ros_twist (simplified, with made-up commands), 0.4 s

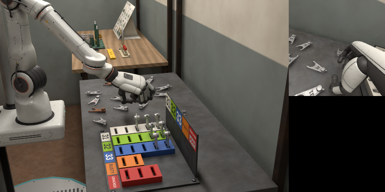R 526 -88 58, 21 26 -94, 96 -25 15, 30, tips 23 31 155, 23 102 157, 9 62 105, -14 57 94, -31 55 84. Base. Camera 290 -1461 665, 17 91 -38, 98 -20 -2

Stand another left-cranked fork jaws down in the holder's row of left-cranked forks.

twist: {linear: {x: 0.030, y: 0.098, z: -0.070}, angular: {x: 0.35, y: 0.19, z: -0.45}}
gripper: {position: 0.030}
thumb: {thumb_x: 0.000, thumb_y: 0.000, thumb_z: 0.000}
index: {index_x: 0.000, index_y: 0.000, index_z: 0.000}
middle: {middle_x: 0.000, middle_y: 0.000, middle_z: 0.000}
ring: {ring_x: 0.000, ring_y: 0.000, ring_z: 0.000}
little: {little_x: 0.000, little_y: 0.000, little_z: 0.000}
cmd_vel: {linear: {x: 0.000, y: 0.000}, angular: {z: 0.000}}
